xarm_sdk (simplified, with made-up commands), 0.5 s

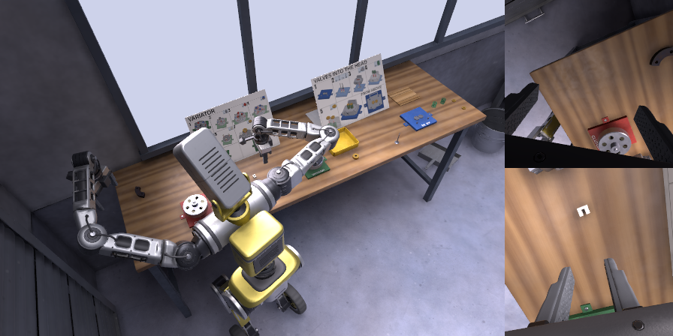R 291 -341 125, -1 -1 -100, 94 -35 0, 36. L 471 308 286, 0 0 -100, 61 -80 0, 110. Base. Camera -576 327 1371, 53 -36 -77, -65 -75 -9
right.set_servo_cartesian([290.8, -341.2, 124.6, -179.8, 0.6, 69.4])
right.set_gripper_position(277)
left.set_servo_cartesian([471.5, 307.8, 285.9, -179.9, 0.0, 37.3])
left.set_gripper_position(850)
base.move(0.0, 0.0, 0.0)

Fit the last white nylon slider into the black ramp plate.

right.set_servo_cartesian([315.0, -291.0, 72.6, -179.8, 0.2, 76.3])
left.set_servo_cartesian([471.4, 307.9, 285.9, -179.9, 0.1, 37.3])
